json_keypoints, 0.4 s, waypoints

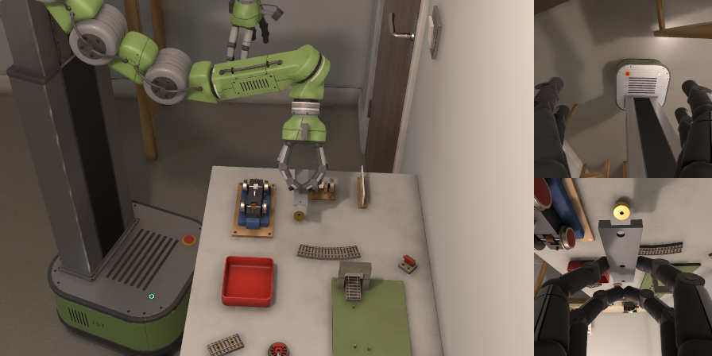R 635 -205 112, 19 -58 -79, 95 32 -1, 25, tips 19 -20 147, 18 20 146, -18 7 142, -18 -6 142. L 350 169 160, 0 0 -100, 0 -100 0, 126, tips 18 74 147, 18 -74 147, -18 -74 147, -18 74 147. Base. Camera 982 -1266 1148, -28 69 -67, 93 38 1
{"right": {"points": [612.6, -135.7, 207.1, 614.0, -212.1, 112.0, 656.2, -197.7, 111.5], "thumb": [18.9, -20.3, 146.5], "index": [18.4, 20.3, 146.2], "middle": [-18.4, 6.7, 141.9], "ring": [-18.4, -6.2, 141.8]}, "left": {"points": [350.7, 169.4, 279.8, 350.5, 96.3, 159.8, 350.5, 242.4, 159.7], "thumb": [18.4, 74.0, 146.6], "index": [18.4, -74.1, 146.5], "middle": [-18.4, -74.1, 146.5], "ring": [-18.4, 74.1, 146.5]}, "base": [0.0, 0.0, 0.000]}

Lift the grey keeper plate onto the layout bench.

{"right": {"points": [612.0, -135.9, 175.2, 620.3, -210.0, 80.0, 648.9, -200.2, 79.7], "thumb": [18.9, -7.7, 142.3], "index": [18.4, 2.4, 140.3], "middle": [-18.4, 3.2, 140.2], "ring": [-18.4, -3.4, 140.6]}, "left": {"points": [350.1, 169.4, 279.9, 350.0, 96.4, 159.9, 350.0, 242.5, 159.9]}, "base": [0.1, 0.2, 0.000]}
